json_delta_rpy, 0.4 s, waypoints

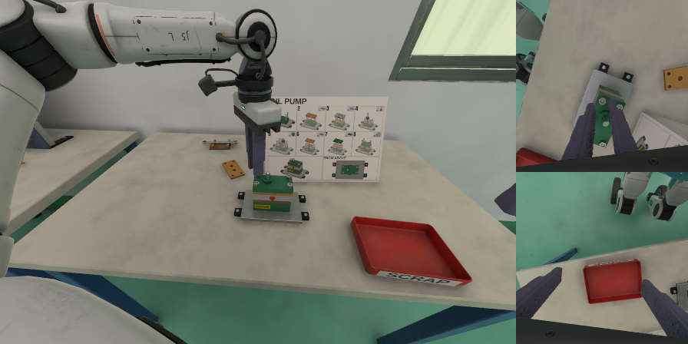R 400 -259 273, 0 1 -100, 0 100 1, 128. L 466 180 170, 0 0 -100, 65 76 0, 21. Base. Head 24 38. Camera 149 35 429, 72 32 -62, 40 -92 0

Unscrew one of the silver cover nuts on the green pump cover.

{"right": {"position": {"x": 0.1, "y": 0.4, "z": -0.2}, "rotation": {"roll": -0.4, "pitch": -0.2, "yaw": 0.0}}, "left": {"position": {"x": 1.4, "y": -1.4, "z": -28.8}, "rotation": {"roll": -0.1, "pitch": 0.3, "yaw": 0.5}}, "base": {"forward": -0.4, "left": -0.1, "turn_left": 0.0}, "head": {"pan": -0.1, "tilt": -0.1}}
